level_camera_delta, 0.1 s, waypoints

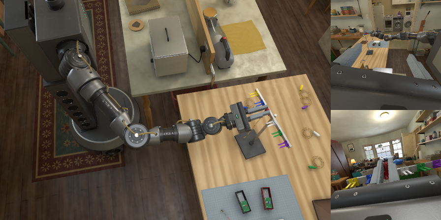R 358 893 426, 92 -35 16, 17 -2 -99, 12. L -115 723 1081, 28 11 -95, -93 28 -24, 110. Base. Camera 1263, -2 90 43, 100 2 0

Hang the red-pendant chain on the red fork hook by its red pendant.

R500500499500500500488
